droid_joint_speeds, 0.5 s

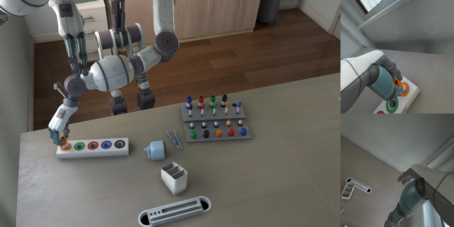R joints 100 55 -58 100 -115 96 -134, 731 -338 1367, 0 0 -100, 99 -17 0, 119, tips 21 -14 152, 30 130 154, 6 130 155. L joints 69 -12 -90 74 29 -57 50, 532 -469 844, 0 -6 -100, -69 72 -4, 16, tips 21 -37 153, 34 -72 155, 8 -74 155. Torso joints 543. Camera 1579 -429 1932, -64 30 -70, 41 91 1

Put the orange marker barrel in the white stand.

[0.00, 0.00, 0.00, 0.00, 0.00, 0.00, 0.00, 0.00, 0.000, 0.000, 0.000, 0.000, 0.000, 0.000, 0.000, 0.000, 0.000, 0.00, 0.00, 0.00, 0.00, 0.00, 0.00, 0.00, 0.69, -0.002, 0.028, 0.001, 0.001, -0.037, 0.000, 0.000, -0.030, 0.000, 0.000]
